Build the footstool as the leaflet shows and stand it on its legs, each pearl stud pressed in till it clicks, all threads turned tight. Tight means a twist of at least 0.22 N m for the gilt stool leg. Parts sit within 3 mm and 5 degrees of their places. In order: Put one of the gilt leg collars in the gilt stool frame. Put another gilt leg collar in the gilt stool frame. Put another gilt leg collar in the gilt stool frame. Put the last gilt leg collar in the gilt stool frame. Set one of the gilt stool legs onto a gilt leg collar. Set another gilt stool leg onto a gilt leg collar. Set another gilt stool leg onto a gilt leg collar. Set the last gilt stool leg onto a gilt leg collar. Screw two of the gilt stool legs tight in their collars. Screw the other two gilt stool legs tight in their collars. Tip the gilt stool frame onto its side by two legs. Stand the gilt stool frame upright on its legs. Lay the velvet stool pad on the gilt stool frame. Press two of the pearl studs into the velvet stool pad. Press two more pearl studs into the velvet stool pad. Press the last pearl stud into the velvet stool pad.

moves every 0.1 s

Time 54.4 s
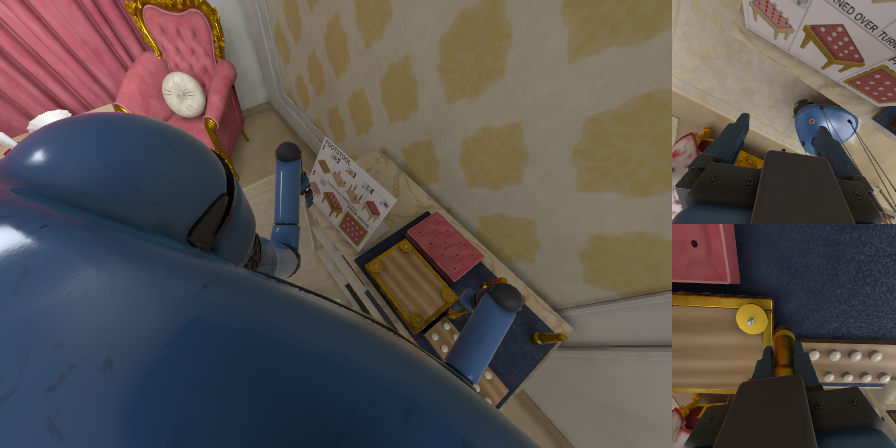C561 R605703281501600500576499436028e554654219 L463683381500600500583500444094e463649305

R479473513500457501500
R473479519501448502500
R470485521500446501500
R468491521500446500500 L500501500
R467494521500446500500
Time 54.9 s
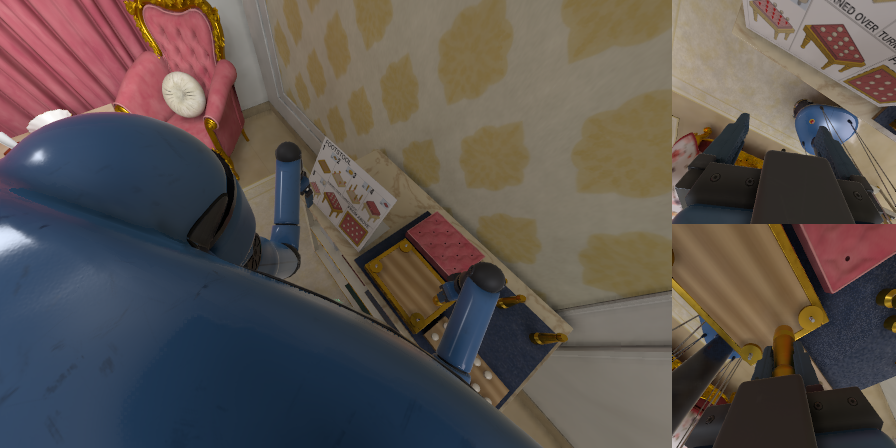C561 R589694291501600500596499529028e554654221 L463683381500600500583500444094e463649305

R467496521500447501500
R467496522500447501500
R467496522500446500500
R467495522500446500500
R467495521500447501500
